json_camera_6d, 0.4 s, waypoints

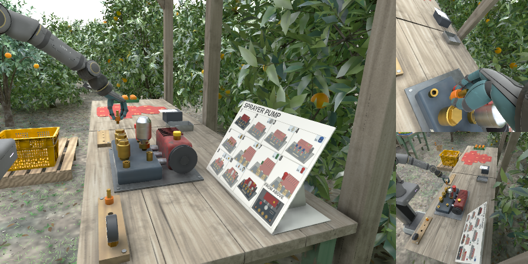R -332 -63 1084, -3 96 26, 77 -15 62, 16, tips 13 23 104, 20 52 105, 5 51 106. Base. Camera 412, 3 -96 -27
{"arm": {"position": [-0.332, -0.063, 1.084], "rotation": [-0.637, -0.219, 0.739, 0.771, -0.147, 0.620], "gripper": 0.016, "thumb": [0.013, 0.023, 0.104], "index": [0.020, 0.052, 0.105], "middle": [0.005, 0.051, 0.106]}, "base": [0.000, 0.000, 0.000]}

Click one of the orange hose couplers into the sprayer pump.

{"arm": {"position": [-0.343, -0.018, 1.130], "rotation": [-0.647, -0.220, 0.730, 0.762, -0.158, 0.628], "gripper": 0.000, "thumb": [0.014, 0.041, 0.098], "index": [0.019, 0.044, 0.102], "middle": [0.005, 0.042, 0.102]}, "base": [0.000, 0.000, 0.000]}
